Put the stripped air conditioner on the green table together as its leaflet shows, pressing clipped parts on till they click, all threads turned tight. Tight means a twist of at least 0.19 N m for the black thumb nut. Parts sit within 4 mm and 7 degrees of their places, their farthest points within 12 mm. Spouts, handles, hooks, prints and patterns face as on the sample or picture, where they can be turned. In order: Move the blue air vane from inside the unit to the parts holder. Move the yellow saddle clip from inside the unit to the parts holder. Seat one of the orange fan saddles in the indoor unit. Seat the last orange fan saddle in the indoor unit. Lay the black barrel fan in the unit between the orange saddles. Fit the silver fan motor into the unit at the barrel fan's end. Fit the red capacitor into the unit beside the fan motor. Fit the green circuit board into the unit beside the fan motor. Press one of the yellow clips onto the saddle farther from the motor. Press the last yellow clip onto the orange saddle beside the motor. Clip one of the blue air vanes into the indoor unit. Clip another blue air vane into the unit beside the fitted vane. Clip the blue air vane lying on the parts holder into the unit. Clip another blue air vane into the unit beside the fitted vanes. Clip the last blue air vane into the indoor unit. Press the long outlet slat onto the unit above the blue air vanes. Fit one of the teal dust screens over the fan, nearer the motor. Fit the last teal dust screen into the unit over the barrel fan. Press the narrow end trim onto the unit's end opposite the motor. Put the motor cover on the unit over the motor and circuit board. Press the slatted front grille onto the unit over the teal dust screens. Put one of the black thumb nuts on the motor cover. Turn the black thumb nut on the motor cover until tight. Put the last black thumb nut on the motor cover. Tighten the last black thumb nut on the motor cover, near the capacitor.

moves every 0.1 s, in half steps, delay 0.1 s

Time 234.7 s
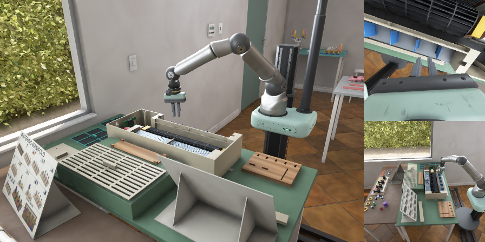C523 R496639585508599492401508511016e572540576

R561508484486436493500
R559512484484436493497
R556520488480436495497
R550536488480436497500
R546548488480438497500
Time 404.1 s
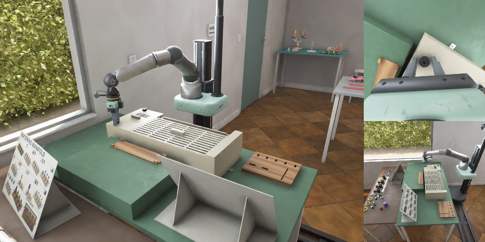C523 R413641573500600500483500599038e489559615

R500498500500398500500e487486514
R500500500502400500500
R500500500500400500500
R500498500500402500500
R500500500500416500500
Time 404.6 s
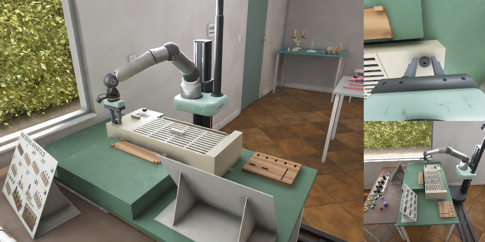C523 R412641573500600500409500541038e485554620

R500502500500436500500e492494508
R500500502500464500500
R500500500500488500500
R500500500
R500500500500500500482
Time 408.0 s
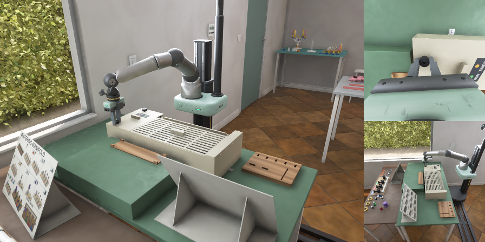C523 R413641573500600500548500588026e492563612

R498500500500542500500
R498500500500548500500
R498500500500542500500
R500500500500532500500
R500500500500524500500
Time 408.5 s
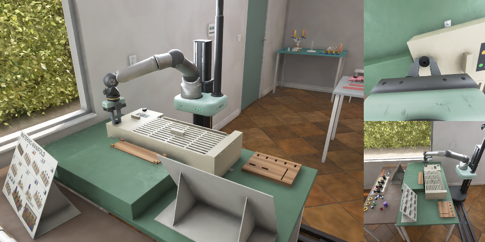C523 R413641573500600500573500568026e493565611

R500500500500518500500
R500500500500514500500
hold
hold
R500500500500506500513
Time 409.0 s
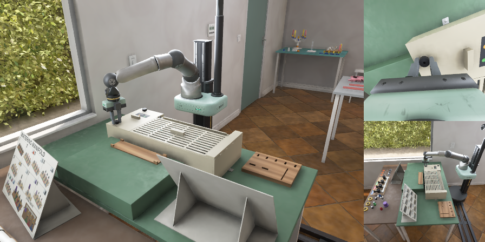C523 R413641573500600500578500563026e493565611

hold
hold
R500500500
hold
hold
R500488500
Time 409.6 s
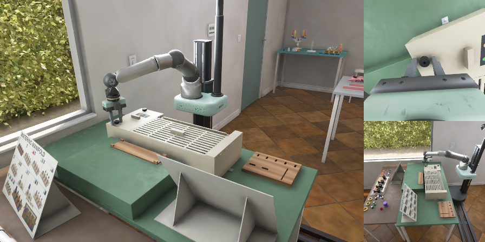C523 R412641573500600500579500561039e493565611

R500472500
R500452500e504486506
R502436502e506480508
R510424510
R515418523
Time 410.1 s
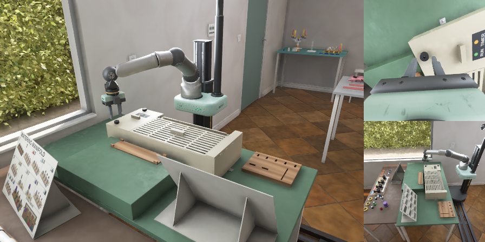C523 R413629574500600500579500561039e495559613

R521416533
R525420537
R525436533
R517454525e522476513
R508476512e512490504
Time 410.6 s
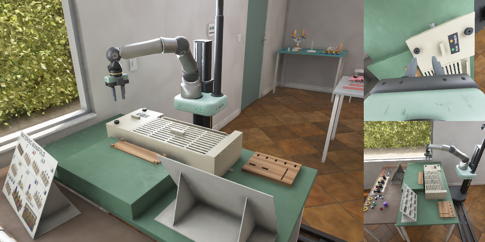C523 R419609582500600500579500561039e502547620

R504490504
hold
hold
hold
hold
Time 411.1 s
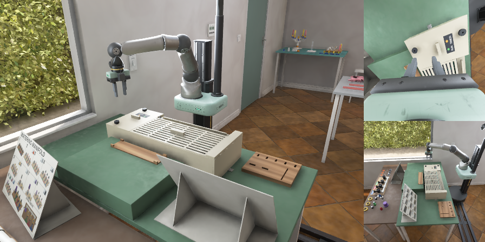C523 R420606584500600500579500561039e502546620

hold
hold
hold
hold
hold
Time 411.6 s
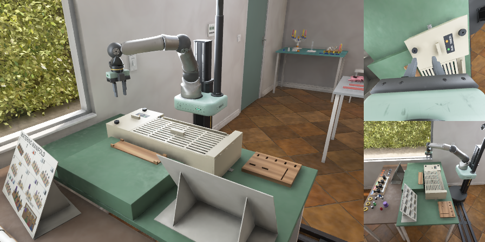C523 R420606584500600500579500561039e502546620

done
